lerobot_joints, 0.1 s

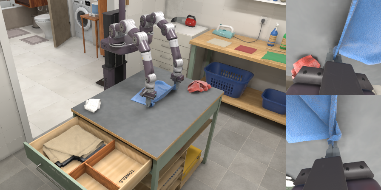R joints 16 64 29 63 0 26 -117, 475 -311 875, -4 1 -100, 98 18 -4, 3. L joints -21 67 28 52 -9 34 -62, 504 35 885, 0 9 -100, -100 1 0, 7. Torso joints 885. Base. Camera 1362 -1584 1911, -51 69 -52, 79 61 4
{"right_j1.pos": 16.4, "right_j2.pos": 64.0, "right_j3.pos": 29.5, "right_j4.pos": 62.9, "right_j5.pos": 0.1, "right_j6.pos": 26.0, "right_j7.pos": -116.9, "right_grip.pos": 4, "left_j1.pos": -21.4, "left_j2.pos": 67.3, "left_j3.pos": 28.4, "left_j4.pos": 52.3, "left_j5.pos": -8.7, "left_j6.pos": 34.2, "left_j7.pos": -61.6, "left_grip.pos": 8, "t1.pos": 885.2, "forward.pos": 0.0, "left.pos": 0.0, "turn_left.pos": 0.0}

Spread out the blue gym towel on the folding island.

{"right_j1.pos": 16.1, "right_j2.pos": 65.8, "right_j3.pos": 28.6, "right_j4.pos": 61.1, "right_j5.pos": -0.4, "right_j6.pos": 26.6, "right_j7.pos": -116.0, "right_grip.pos": 0, "left_j1.pos": -20.6, "left_j2.pos": 70.1, "left_j3.pos": 27.0, "left_j4.pos": 49.8, "left_j5.pos": -7.7, "left_j6.pos": 34.4, "left_j7.pos": -63.2, "left_grip.pos": 0, "t1.pos": 885.2, "forward.pos": 0.0, "left.pos": 0.0, "turn_left.pos": 0.0}
